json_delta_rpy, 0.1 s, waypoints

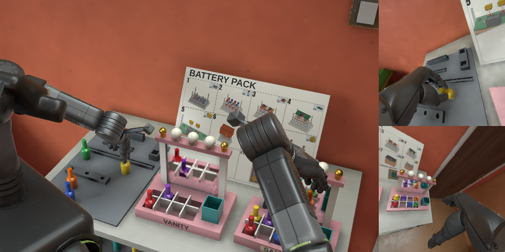R 459 -292 343, -1 0 -100, 96 -26 0, 96, tips 15 -12 123, 21 106 124, 4 106 125, -13 107 122, -28 104 102. L 499 306 75, 0 0 -100, -68 -73 0, 8, tips 15 -34 125, 24 -57 127, 6 -58 126, -10 -40 66, -22 -39 59. Camera -201 -626 1039, 59 55 -59, 68 -73 -1

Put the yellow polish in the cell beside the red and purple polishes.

{"right": {"position": {"x": 0.2, "y": 0.3, "z": 0.0}, "rotation": {"roll": 0.0, "pitch": -0.1, "yaw": 0.6}}, "left": {"position": {"x": -0.5, "y": 0.6, "z": 1.4}, "rotation": {"roll": 0.0, "pitch": 0.1, "yaw": 0.0}, "grip": 0.00, "thumb": {"thumb_x": 1.1, "thumb_y": -13.9, "thumb_z": -4.5}, "index": {"index_x": -1.0, "index_y": 5.0, "index_z": -3.0}, "middle": {"middle_x": 0.0, "middle_y": 4.3, "middle_z": -3.2}, "ring": {"ring_x": 0.0, "ring_y": 0.0, "ring_z": -3.0}, "little": {"little_x": 1.0, "little_y": -1.0, "little_z": -2.0}}}
